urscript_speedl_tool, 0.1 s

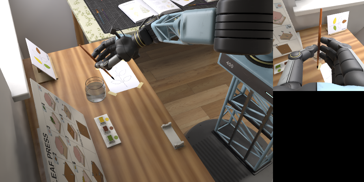R -141 712 865, -82 57 0, 0 1 100, 4, tips 0 -13 175, 30 14 178, 0 14 178, -30 14 178. Camera 910, 1 71 70, 100 -1 0

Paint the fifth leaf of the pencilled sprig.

speedl(in_tool([0.087, 0.015, 0.119, -0.08, 0.82, -0.05]), a=5)
rq_move(255)
set_thumb([0.000, 0.000, 0.000])
set_index([0.000, 0.000, 0.000])
set_middle([0.000, 0.000, 0.000])
set_ring([0.000, 0.000, 0.000])
